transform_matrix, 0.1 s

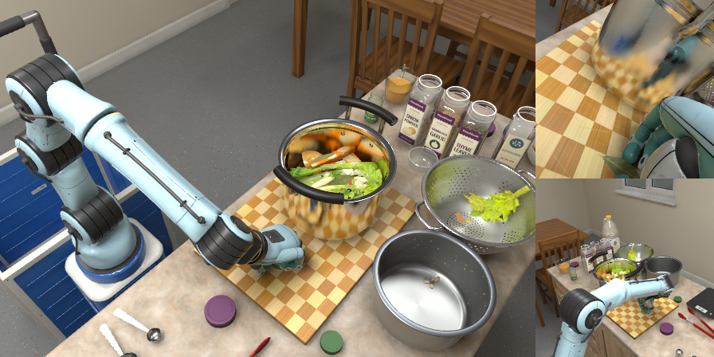R 749 183 14, 0 0 -100, 15 99 0, 7, tips 21 38 128, 21 72 129, 8 52 88, -12 48 79, -25 46 71. Camera 1096 -192 888, -46 47 -75, 73 68 -2
matrix: -0.989 0.148 0.001 0.749 0.148 0.989 -0.001 0.183 -0.001 0.000 -1.000 0.014; gripper: 0.007; thumb: 0.021 0.038 0.128; index: 0.021 0.072 0.129; middle: 0.008 0.052 0.088; ring: -0.012 0.048 0.079; little: -0.025 0.046 0.071

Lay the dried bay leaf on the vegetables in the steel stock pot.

matrix: -0.989 0.148 0.000 0.749 0.148 0.989 -0.002 0.183 -0.001 -0.002 -1.000 0.012; gripper: 0.002; thumb: 0.021 0.040 0.128; index: 0.022 0.068 0.129; middle: 0.008 0.052 0.089; ring: -0.012 0.049 0.079
